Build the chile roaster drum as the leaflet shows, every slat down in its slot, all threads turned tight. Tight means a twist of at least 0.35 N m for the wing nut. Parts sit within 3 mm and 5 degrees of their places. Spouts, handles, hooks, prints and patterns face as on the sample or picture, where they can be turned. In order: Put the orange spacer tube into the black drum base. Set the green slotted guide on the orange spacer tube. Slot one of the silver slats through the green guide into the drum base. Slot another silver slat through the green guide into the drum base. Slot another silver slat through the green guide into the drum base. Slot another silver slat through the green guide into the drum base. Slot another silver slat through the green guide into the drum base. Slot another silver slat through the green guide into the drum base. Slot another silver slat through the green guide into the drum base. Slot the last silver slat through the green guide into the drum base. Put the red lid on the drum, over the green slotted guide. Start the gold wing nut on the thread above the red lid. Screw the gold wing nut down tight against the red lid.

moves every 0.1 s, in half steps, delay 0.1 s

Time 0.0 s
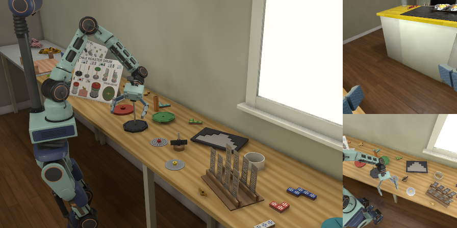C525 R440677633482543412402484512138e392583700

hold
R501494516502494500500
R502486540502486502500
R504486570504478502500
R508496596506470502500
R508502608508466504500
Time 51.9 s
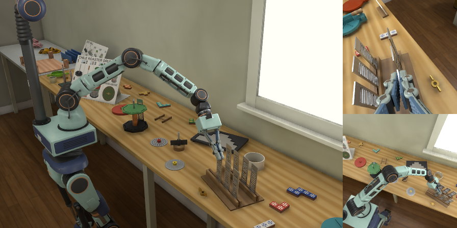C525 R544702575526571434407500463002e452609641

R498422500
R492414508e472458504
R476428529500496500500
R457450555500492500500
R444464569498492500500
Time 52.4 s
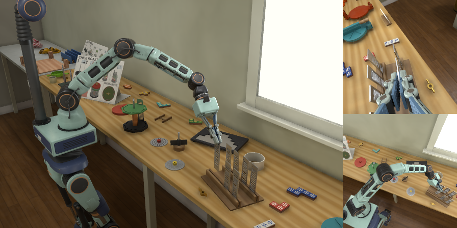C525 R539682581529571436409500459002e441594644

R436474576498492502500
R434480580500490502500
R432480580500490502500
R432480580500490502500
R434482580500490502500
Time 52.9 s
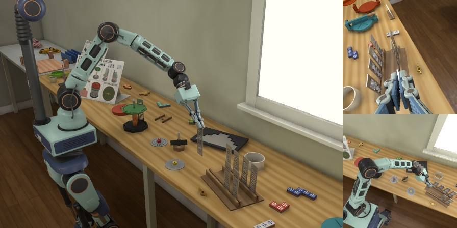C525 R521675603535570438413500450002e422579653

R434484580500490502500
R434486580500490502500
R435486582500490500500
R433484582500490500500
R433484582500492502500
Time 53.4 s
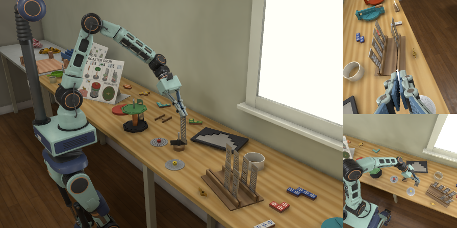C525 R505671623541570442419500442002e407572654

R434486580500492502500
R434488580500490502500
R432486580500490502500
R433486582500490500500
R435486584500490500500
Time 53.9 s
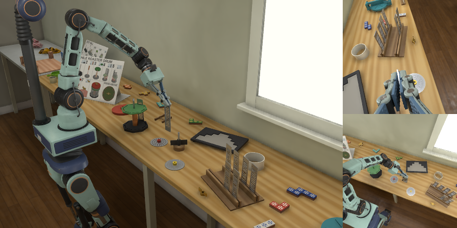C525 R487667645547570446425500434002e391566651

R435486584500490502500
R433488582500490502500
R435488582500490500500
R435488584500490502500
R433488586500488502500
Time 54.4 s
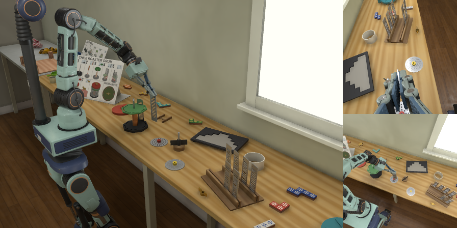C525 R467663670553570452433500426002e382565648

R433490584500488500500
R433490584500490500500
R433490584500490502500
R433492584500490502500
R433492582500490500500
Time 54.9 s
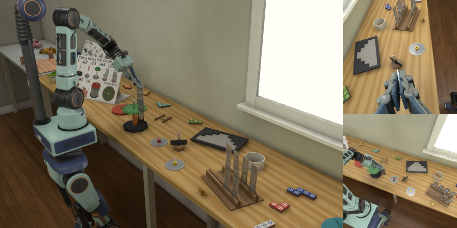C525 R448660692557570458441499419002e380565652

R433496582500490500500
R436498580500488502500
R438504576502490502500
R450514563502492500500
R470532538500494500500
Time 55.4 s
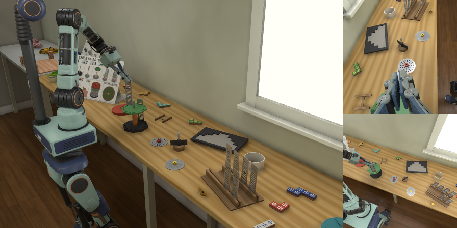C525 R433660712561570463448500414002e380567660

R487544517
R496548504
R500542500e497508520
R500522498
hold
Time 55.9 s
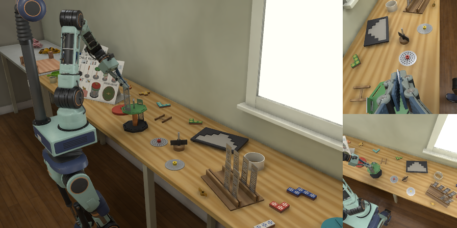C525 R430671715561570464450499413002e380570669

hold
hold
R502512502
R502524502
R502536500
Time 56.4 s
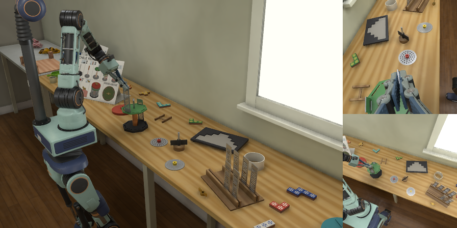C525 R430673715561570464450499413002e381570671

R500546500
R500562500
R500576500
R500580500
R500574500
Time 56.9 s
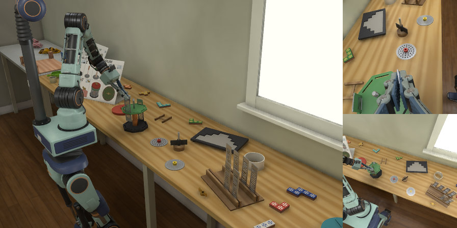C525 R430689715562570464450499413002e382574679

R500556500
R498538500
R498526500
R500522500
R500512500
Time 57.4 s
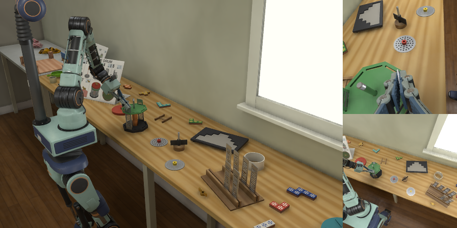C525 R430702715561570464450499413002e384581689

hold
hold
hold
R500502500500500500510
R500502500500500500509
hold
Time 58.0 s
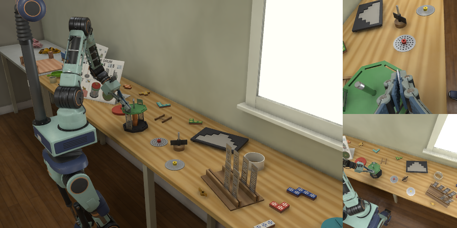C525 R430703715561570464450500413009e384581690

hold
R500490502
R500472502
R500454500
R500440498
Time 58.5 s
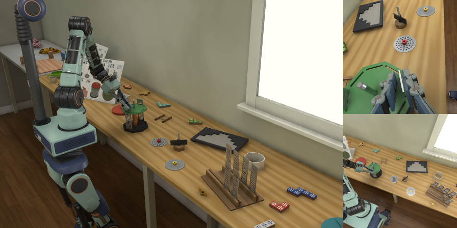C525 R430699715562570464450500413015e383578686

R500440500500500500525
R500454500
R500472500
hold
R500498500
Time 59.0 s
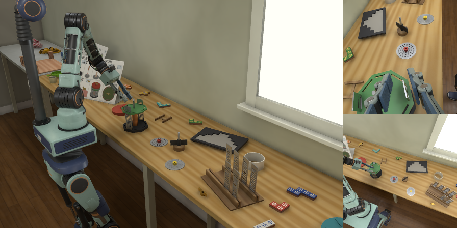C525 R430687715561571465450500413040e382574679

hold
hold
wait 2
B500499500
B499495500
B498490500
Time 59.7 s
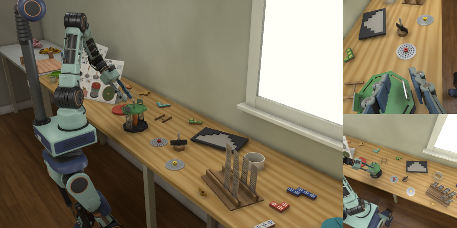C525 R430687715561570464450500413040e382574679

B497484500
B496479500
B495474500
B494471500
B493468500
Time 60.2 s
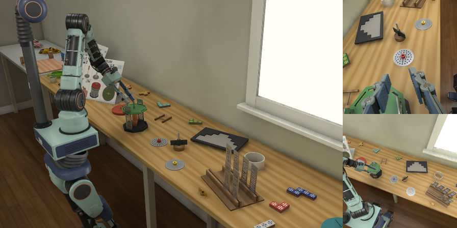C525 R435687705562570464450500413040e386574670

B493466500
B493465500
B493464500
B493464500
B493465500
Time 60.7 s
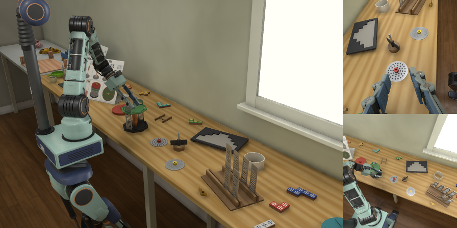C525 R443687687561570464450500413040e395574653

B494468500
B494471500
B495474500
B496478500
B497483500
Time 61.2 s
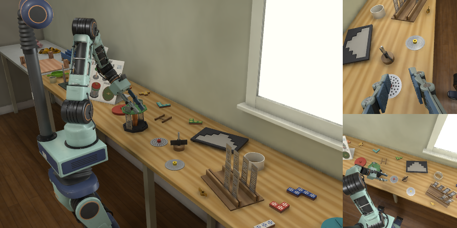C525 R451687671561570464450500413040e403574635

B497488500
B498494500
R500500500
hold
hold
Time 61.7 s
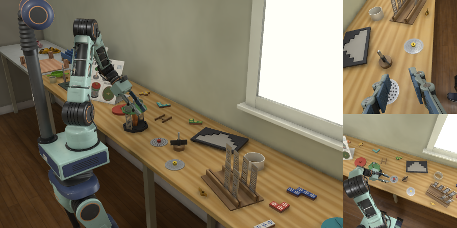C525 R452687668561570464450500413040e405574632

hold
hold
R502500500
R506500500
R514500499500502500500
R524502499
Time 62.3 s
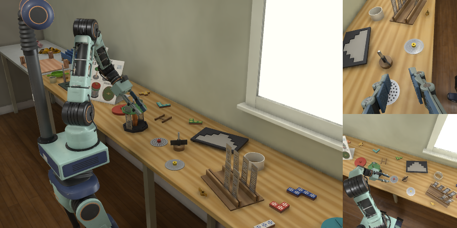C525 R453687668561570464450500413040e405574632

R532502498498502500500e524506505
R540502498498504500500e532508504
R548502493498506500500e534508504
R556502491498506500500e536508504
R561504488498506500500e540510502
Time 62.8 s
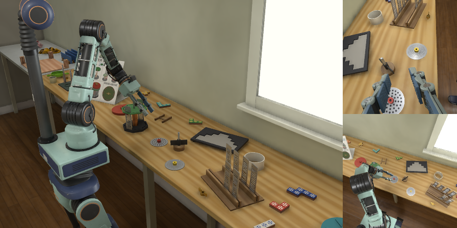C525 R464687667560570460446498416040e411576633

R569504482498508500500e546512497
R577504478498508500500e552512493
R582504471498508500500e555512489
R588504465498510500500e559514485
R590504459498510502500e561514478
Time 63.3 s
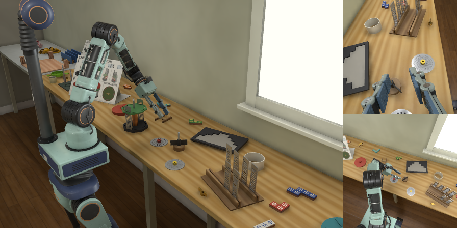C525 R487688660555569453439495421040e428580631

R593504449500512500500e562516470
R595504438500512500500e562516462
R596504430500512500500e564518458
R596504422500514500500e561518450
R593504414500514500500e559518445
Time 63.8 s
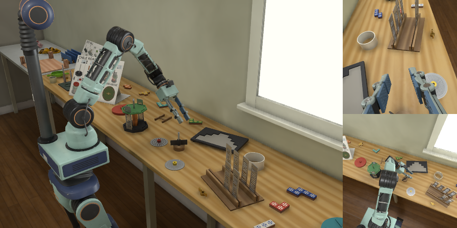C525 R510690644549570447430494428040e442584623

R589502407502514500500e555518439
R584500401502514498500e548516433
R578500393502516498500e542518431
R570498390502516498500e536518430
R562498386502514498500e532518428
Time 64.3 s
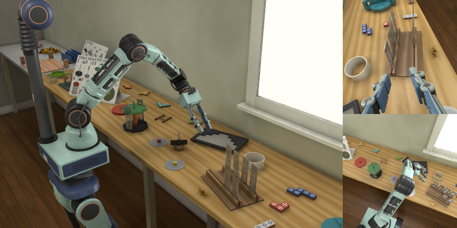C525 R535690614539571441419495441040e459590602

R554498387502514498500e526516428
R548496387502514498500e520516431
R540496390500514498500e514516433
R532496394500514496500e510516437
R524496402500514496500e505514442
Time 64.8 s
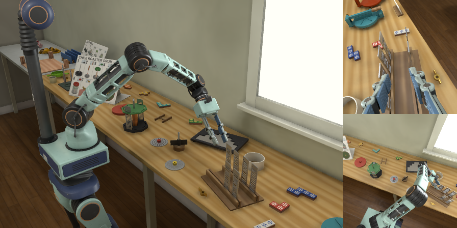C525 R547689583532571437412497453040e464595583

R519496413500512498500e501512450
R514496423500510498500e499510456
R510496435500508498500e498506462
R507496448500506498500e496506468
R504498462500504498500e497504478
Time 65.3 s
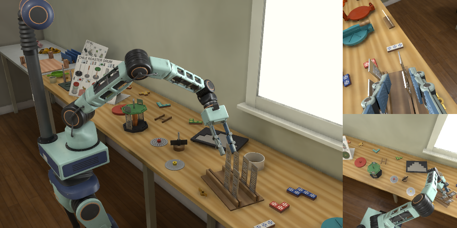C525 R551688564527571435408499461040e464597573

R501500476e497502486
R501500490500502500500
hold
R500500500
hold
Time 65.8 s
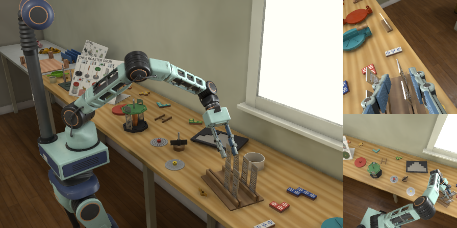C525 R551688560526571434407499462040e463598569

R500500500500500500488
R500514500
R500534500
R500548500
R500552500
R500548502
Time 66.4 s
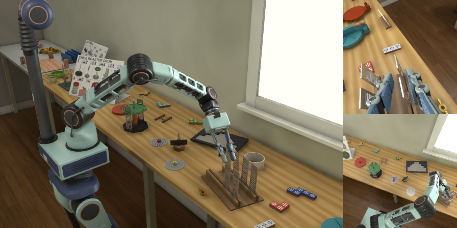C525 R551697560526571434407499462028e467602569

R500536502
R500522500
hold
hold
R500500500500500500472
hold
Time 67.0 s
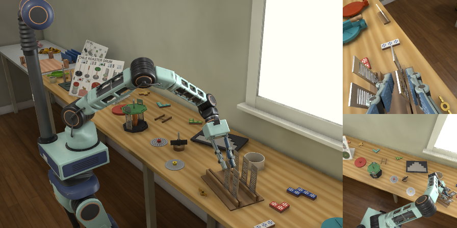C525 R551703560526571434407499462028e468605570

hold
hold
hold
hold
hold
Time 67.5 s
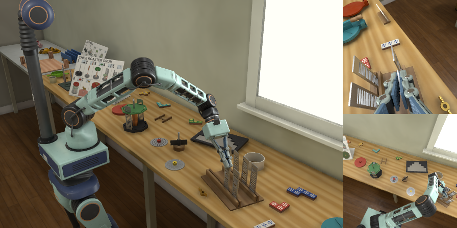C525 R551703560526571434407499462002e468605570

R500486500
R500462500
R498434500
R498414502e470462496
R495420516500492500500e466458496
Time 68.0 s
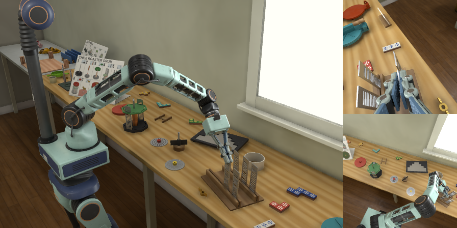C525 R551692560526571435407499462002e464598570

R490440537500480500500e460456502
R483460555500470500500e458456504
R480472565500466500500
R480478567500464500500
R480482567500464500500
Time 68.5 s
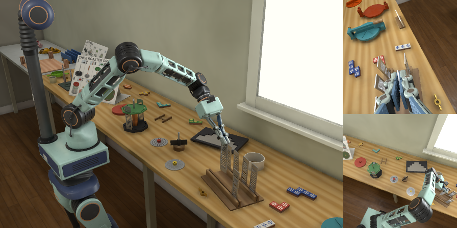C525 R547679573541571443419500441002e452586571

R478484569500464500500
R478484567500462502500
R478484569500462502500e460472500
R476486568500464500500
R476488568500464500500
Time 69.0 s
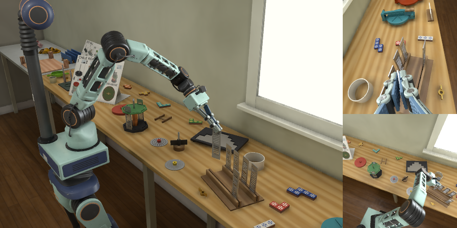C525 R542675590557571459442500419002e443579572

R476486568500462500500
R474486568502462502500
R474488566502464502500e460482502
R472488566500464500500e462484502
R472488566500462500500
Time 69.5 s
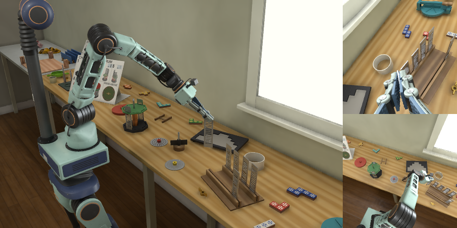C525 R534671610569571484477500403002e429572575

R470486568500462500500
R470488566500464500500
R470490566500464502500
R468488566500462502500e470490504
R466488564500462500500e474492500
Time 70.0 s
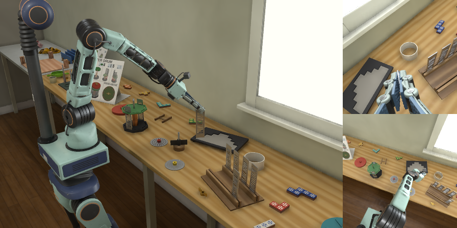C525 R526667629570571508512500401002e419568578

R466490562502462500500e480496493
R464490564502462500500e493502478
R464490564500462500500e512510457
R462490562500464500500
R462488562500464502500
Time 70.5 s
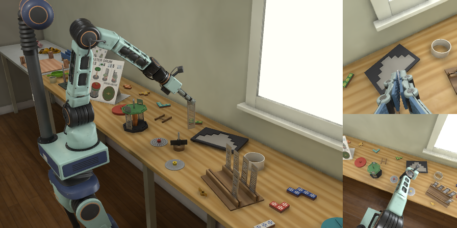C525 R517664645564571530543500410002e417568574

R459488560500462500500
R459490560502462500500
R456492563502462500500
R455492561500462500500
R455490561500462502500
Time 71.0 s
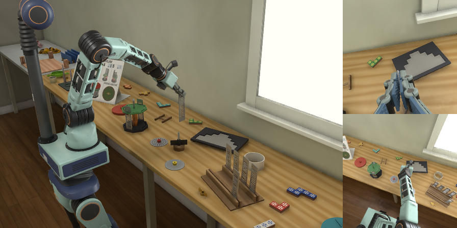C525 R504661664548571552574500433002e434580555

R455490561500462502500
R453492561500462500500
R453492559502462500500
R451492557502462500500
R451492557500464500500
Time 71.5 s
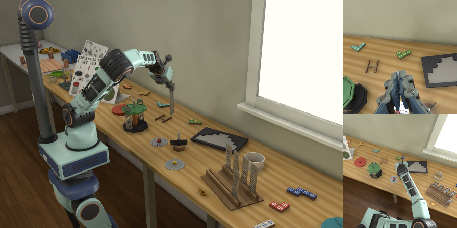C525 R493659679528571565592500460002e449593550

R449492559500464500500
R449494559500462500500
R449494557502462500500
R449496557502462500500
R449498555500464500500
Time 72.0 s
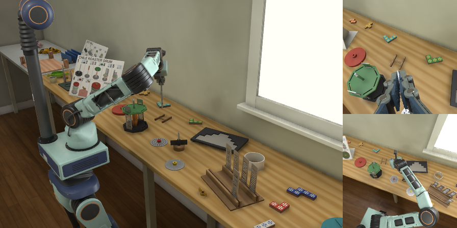C525 R479657694504571571600500494002e466607558

R451500555500464500500
R459504546502470500500
R468510534502478502500
R481510519500488500500
R492506506500496500500
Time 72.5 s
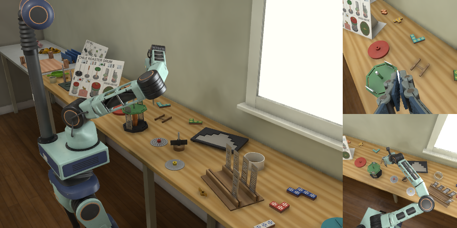C525 R467658708481570569597501526002e477619574

hold
R502500500500500500500
hold
R500500500
hold
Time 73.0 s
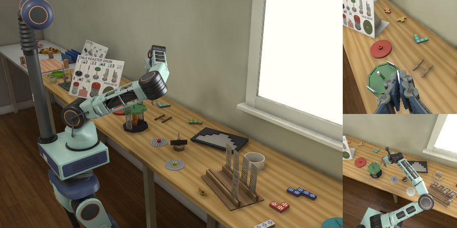C525 R467659709481571568596501526002e477619574

hold
R500498500
hold
hold
R498500502
R487500523
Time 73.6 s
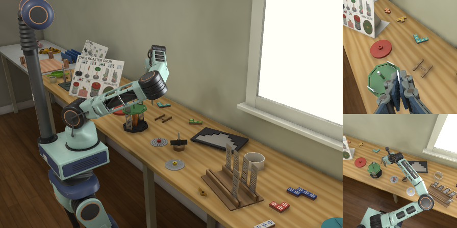C525 R467659709481571568596500526002e477619574

R473500546
R460502570
R453502583
R454502579
R462504566
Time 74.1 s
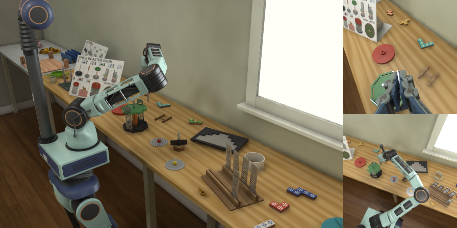C525 R457659725481571568596501527002e476614592

R476514539
R491528517
R498544502
R498550500
R500544500
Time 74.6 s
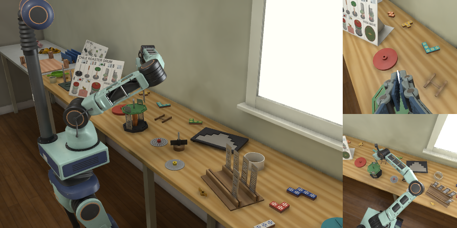C525 R453667733481571568597501526002e477615598

R500532498
R500530498
R500538498
R500556500
R500574500
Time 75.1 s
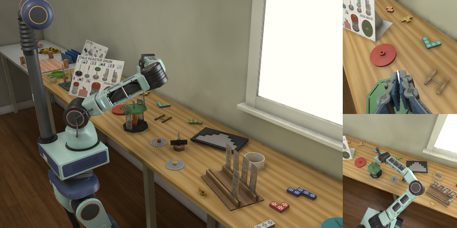C525 R453676732481571568596500526002e478617598

R500586500
R500584500
R500566500
R500546500
R500532498
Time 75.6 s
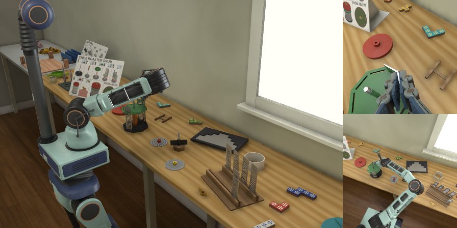C525 R453698733481571568596501526002e480624602

R500526498
hold
R500504500
hold
hold
